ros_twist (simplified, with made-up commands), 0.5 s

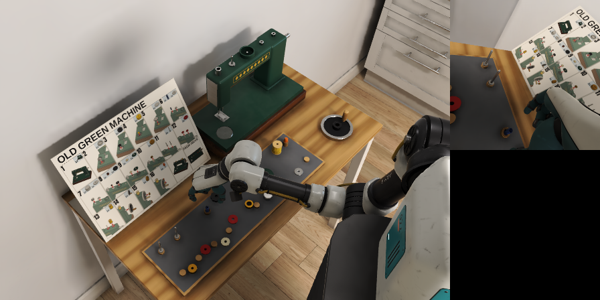R 477 -269 79, 0 -1 -100, 99 17 0, 40, tips 15 9 124, 15 84 126, 6 44 74, -10 40 66, -21 39 59. Base. Camera 261 391 1222, 15 -59 -80, -97 -24 0

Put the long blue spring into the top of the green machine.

twist: {linear: {x: 0.000, y: 0.004, z: -0.019}, angular: {x: 0.02, y: 0.01, z: 0.01}}
gripper: {position: 0.040}
thumb: {thumb_x: 0.000, thumb_y: 0.000, thumb_z: 0.000}
index: {index_x: 0.000, index_y: 0.000, index_z: 0.000}
middle: {middle_x: 0.000, middle_y: 0.000, middle_z: 0.000}
ring: {ring_x: 0.000, ring_y: 0.000, ring_z: 0.000}
little: {little_x: 0.000, little_y: 0.000, little_z: 0.000}
cmd_vel: {linear: {x: 0.000, y: 0.000}, angular: {z: 0.000}}
